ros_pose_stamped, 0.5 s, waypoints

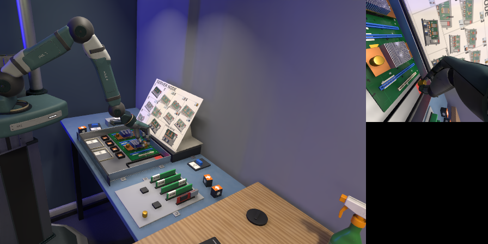R 403 421 927, 41 -5 -91, 19 98 3, 4, tips 15 33 124, 16 60 126, 7 44 63. Base. Camera 1090 -450 1548, -45 80 -40, 85 52 9
pose: {position: {x: 0.4029, y: 0.4211, z: 0.9271}, orientation: {x: 0.098, y: 0.973, z: -0.003, w: 0.209}}
gripper: {position: 0.0042}
thumb: {thumb_x: 0.0152, thumb_y: 0.0329, thumb_z: 0.1242}
index: {index_x: 0.0155, index_y: 0.0600, index_z: 0.1255}
middle: {middle_x: 0.0067, middle_y: 0.0443, middle_z: 0.0627}
base: {forward: 0.0000, left: 0.0000, turn_left: 0.000}

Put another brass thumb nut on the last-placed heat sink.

pose: {position: {x: 0.3378, y: 0.5028, z: 0.9166}, orientation: {x: 0.011, y: 0.978, z: 0.016, w: 0.208}}
gripper: {position: 0.0000}
thumb: {thumb_x: 0.0162, thumb_y: 0.0466, thumb_z: 0.1202}
index: {index_x: 0.0175, index_y: 0.0472, index_z: 0.1215}
middle: {middle_x: 0.0066, middle_y: 0.0443, middle_z: 0.0626}
